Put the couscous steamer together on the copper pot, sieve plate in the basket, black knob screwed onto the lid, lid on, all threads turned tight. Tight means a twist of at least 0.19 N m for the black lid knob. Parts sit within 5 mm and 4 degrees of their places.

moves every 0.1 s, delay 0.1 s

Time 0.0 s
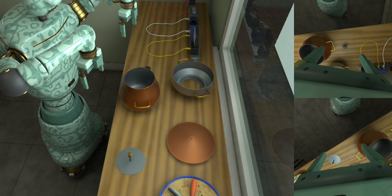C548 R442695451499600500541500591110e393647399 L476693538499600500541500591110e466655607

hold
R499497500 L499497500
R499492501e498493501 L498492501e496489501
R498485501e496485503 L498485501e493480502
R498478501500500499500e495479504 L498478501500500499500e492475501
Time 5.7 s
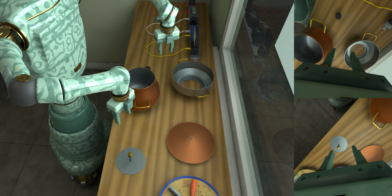C548 R476712409499600501558500581055e411638382 L524712512498600501596501527046e490646576

R507542476499506499500 L521543488499519499500
R507542477500505499500 L519540490500515499500
R507541478500504499500 L515536492500511498500
R506538479499504499500 L509526495499507498500
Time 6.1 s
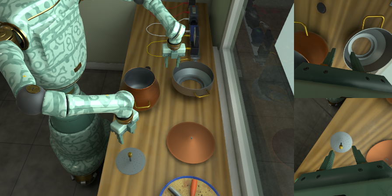C548 R479731398500600501565500576055e413649382 L532730508498600501600502501046e491659565

R505533482 L504516498499503499500
R504523490500501499500 L501507500
R502515496500501500500
R500506499
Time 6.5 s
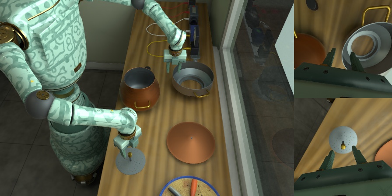C548 R481744392500600500567500574055e415658385 L534737507499600500600501497046e490664561

R500501500
hold
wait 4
R500498501
hold
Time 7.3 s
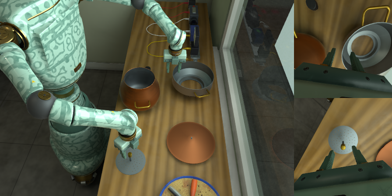C548 R481745392500600500567500574055e416659386 L534737507500600500600500497046e490664562

hold
R499500500
hold
L499502500
L499506500
L499513500
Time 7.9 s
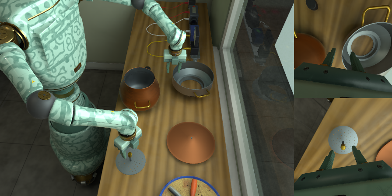C548 R481745392500600500567500574055e416659386 L534737507500600500600500497046e490664562

L499520500
L499522500
L500520500
L500515500
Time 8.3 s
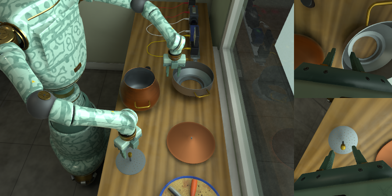C548 R481745392500600500567500574055e416659386 L533745507499600500600501497046e489668559

L499511500
L500506500
L500502500
hold
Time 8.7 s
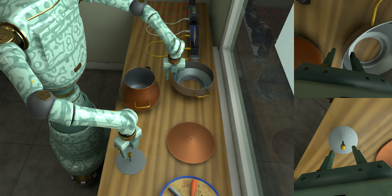C548 R481745392500600500567500574055e416659386 L534750507500600500600500497046e488671557

L499500501500500500460
L499500501500500500460
L500499500500500500466
L500499500
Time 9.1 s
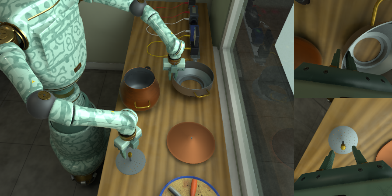C548 R481745392500600500568500574055e416659386 L534751507500600500600500497004e488671558

hold
hold
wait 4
L499492501
L499484501e504488505
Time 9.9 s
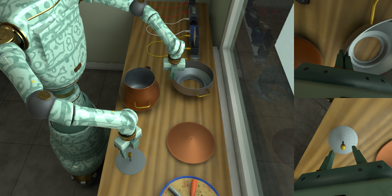C548 R481745392500600500567500574055e416659386 L534751507499600500600501497003e488672557

L500471499
L498459499500501498500
L496453499
L494451498500502499500
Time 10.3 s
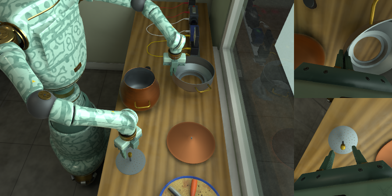C548 R481745392500600500568500574055e416659386 L533740507499600501600501497003e490665561

L491450498
L488451497500502499500
L483453496500503499500
L479457495
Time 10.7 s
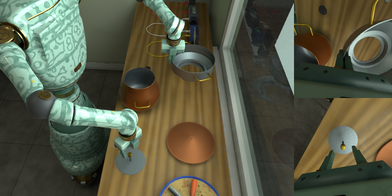C548 R481745392500600500567500574055e416659386 L529719506499600501600501495003e491654566

L470466492500503499500
L461476491500503499500
L455486489500503499500
L453492489499503499500e500490501
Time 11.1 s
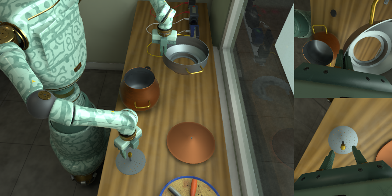C548 R481745392500600500568500574055e416659386 L517705503499600501600501491003e491646570

L453496489499503499500e500490498
L453498488500503499500
L452498488500503499500
L452498488
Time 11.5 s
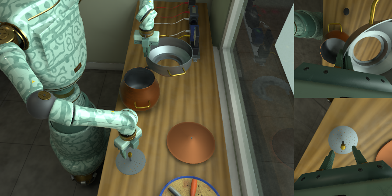C548 R481745392500600500568500574055e416659386 L496703497499600501599501487003e491641569

L452499488499502499500
L452500488499503499500
L454501489
L460502491500502500500
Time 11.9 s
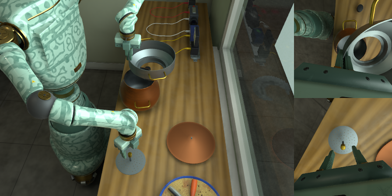C548 R481745392500600500567500574055e416659386 L476703492499600501599501485003e492639562

L473504494
L487506497
L495504499
hold
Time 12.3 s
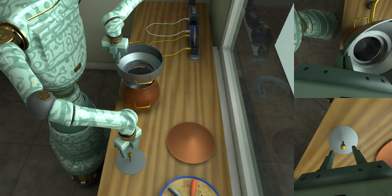C548 R481745392500600500567500574055e416659386 L463705489498600501598502483003e492639554

L499498500499500498500
hold
L500499500500500498500
L500499500500500498500
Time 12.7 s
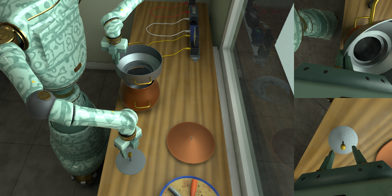C548 R481745392500600500567500574055e416659386 L463706489499600500599501483003e492639554

hold
hold
L500502500500501498500
L501505500
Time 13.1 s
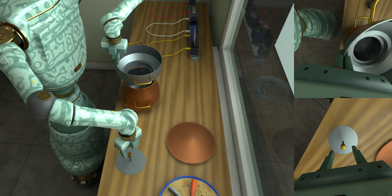C548 R481745392500600500568500574055e416659386 L463706489499600501599501483003e492639554

L501508500499502498500
L500509500
L499509501
L500509501
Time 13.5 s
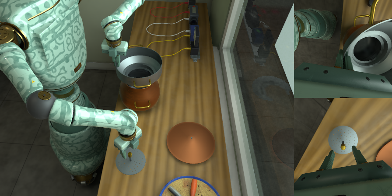C548 R481745392500600500567500574055e416659386 L463710489500600500598500480003e492642554

L500508500
L500506500
L500505500
L500504500
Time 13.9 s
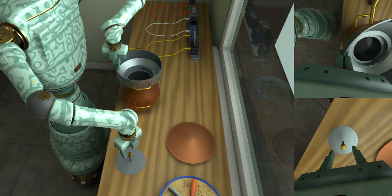C548 R481745392500600500567500574055e416659386 L463714489500600500598500480003e492645553

hold
hold
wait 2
L500500500500500500531
hold
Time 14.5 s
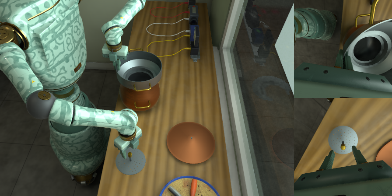C548 R481745392500600500567500574055e416659386 L463715489500600500598500481003e492646553

hold
hold
hold
hold
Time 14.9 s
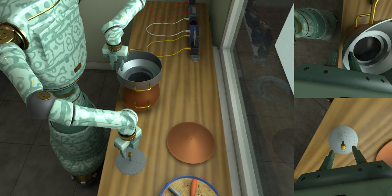C548 R481745392500600500567500574055e416659386 L463715489500600500598500481034e492646553

R499505501
R499511501
R499516501
R499519501
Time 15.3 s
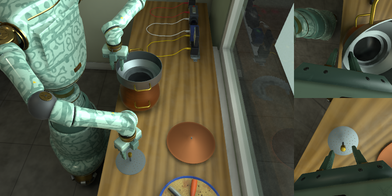C548 R481748392500600500567500574055e416661386 L463715489500600500598500481034e492646553

R500516501
R500511501
R500505500
hold
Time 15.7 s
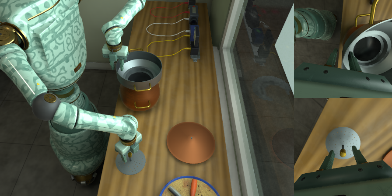C548 R481755392500600500568500574055e417665388 L463715489500600500598500481034e492646553

hold
R499500500500500500460
R499500500500500500460
R500499500500500500460
